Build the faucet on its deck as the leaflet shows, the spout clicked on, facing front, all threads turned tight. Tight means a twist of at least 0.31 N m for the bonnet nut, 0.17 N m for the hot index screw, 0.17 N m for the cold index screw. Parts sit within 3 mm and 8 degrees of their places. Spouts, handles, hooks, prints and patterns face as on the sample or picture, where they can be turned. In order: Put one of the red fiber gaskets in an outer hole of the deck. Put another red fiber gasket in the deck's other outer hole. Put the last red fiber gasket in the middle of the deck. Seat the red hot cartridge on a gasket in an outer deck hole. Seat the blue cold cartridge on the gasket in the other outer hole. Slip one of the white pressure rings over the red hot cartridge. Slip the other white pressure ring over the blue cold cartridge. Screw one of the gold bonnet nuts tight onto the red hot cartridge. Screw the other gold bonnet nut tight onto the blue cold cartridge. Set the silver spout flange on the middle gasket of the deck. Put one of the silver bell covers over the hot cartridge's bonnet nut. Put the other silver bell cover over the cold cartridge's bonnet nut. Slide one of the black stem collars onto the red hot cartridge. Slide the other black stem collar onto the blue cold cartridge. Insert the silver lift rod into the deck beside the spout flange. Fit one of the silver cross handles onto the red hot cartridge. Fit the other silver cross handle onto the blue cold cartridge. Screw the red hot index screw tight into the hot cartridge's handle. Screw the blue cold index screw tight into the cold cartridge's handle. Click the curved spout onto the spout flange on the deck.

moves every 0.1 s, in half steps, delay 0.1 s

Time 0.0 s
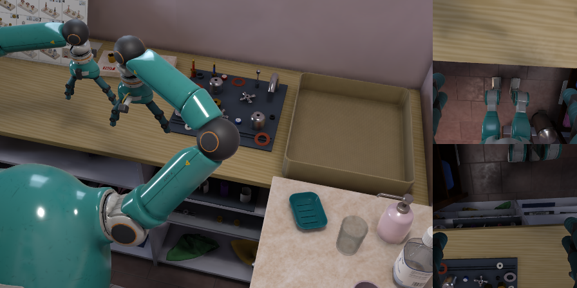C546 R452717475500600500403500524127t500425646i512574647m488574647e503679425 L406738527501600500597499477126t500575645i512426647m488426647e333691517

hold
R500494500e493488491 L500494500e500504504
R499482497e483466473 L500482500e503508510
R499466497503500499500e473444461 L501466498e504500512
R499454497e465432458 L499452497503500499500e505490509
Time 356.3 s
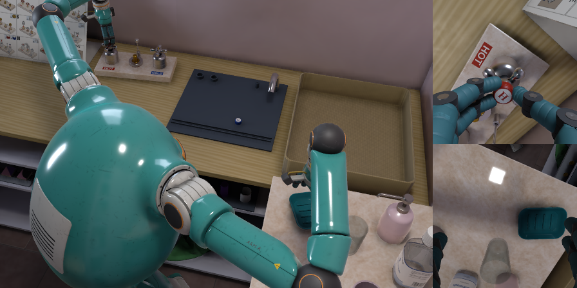C546 R559730418499600500482500598127t500425646i512574647m488574647e549701350 L398760637500600500482500598012t500516645i512488646m488484646e374694567

L502498501500618500500
L502500501500618500500
L502500501501618498500
L502500501503618499500
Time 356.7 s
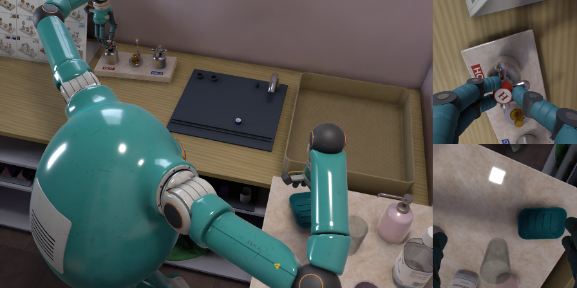C546 R559730418499600500482500598127t500425646i512574647m488574647e549701350 L398760637500600500565500576012t500516645i512488646m488484646e374696567

L502500501503618499500
L502498501502618501500
L500500500500618500500
L501500498501618498500
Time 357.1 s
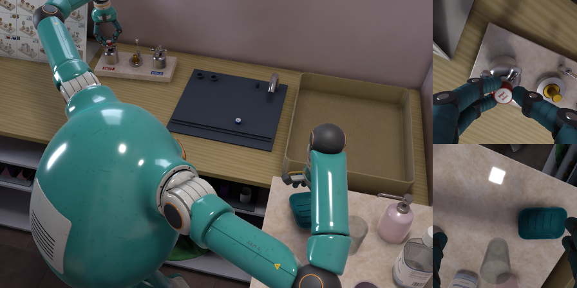C546 R559730418499600500482500598127t500425646i512574647m488574647e549701350 L399760637500600500600500499012t500516645i512489646m488485646e374696567

L501498498501618498500
L500500500501618498500
L500500500501618498500
L499498497503618499500
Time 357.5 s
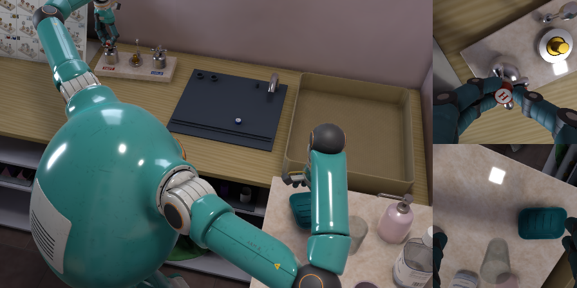C546 R559730418499600500482500598127t500425646i512574647m488574647e549701350 L399760637500600500571500429012t500516645i512489645m488485646e374697567

L498500499503610499500
L498500499500596500500
L498500499500568500500
L500500500500532500500
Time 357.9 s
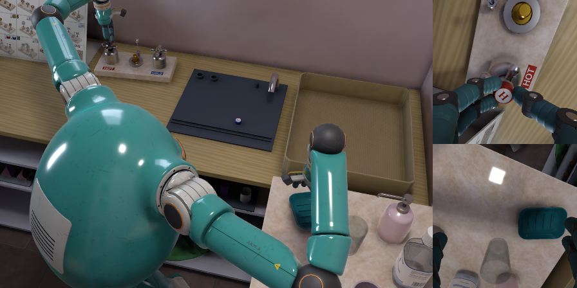C546 R559730418499600500482500598127t500425646i512574647m488574647e549701350 L399760636500600500498500400012t500516645i512489645m488485646e373696567

hold
hold
hold
L499500502500498500500t500481492i500513495m500516494
Lt500494498i500504499m500505499
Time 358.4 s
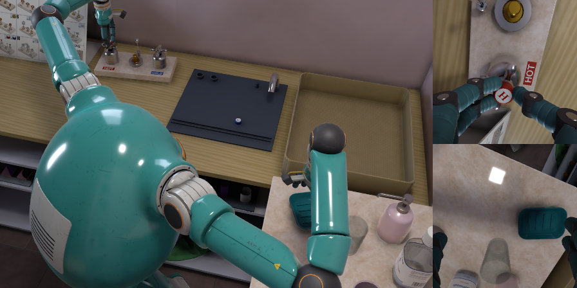C546 R559730418499600500482500598127t500425646i512574647m488574647e549701350 L399760636500600500495500400013t500516645i512489646m488485646e373696567

L499496502500496500500t500501500i500499500m500499500
L500496500500490500500t500502500i500498500m500498500
L500496500500466500500t500502499i500497499m500497499
L499498502500436500500t500503499i500496499m500496499
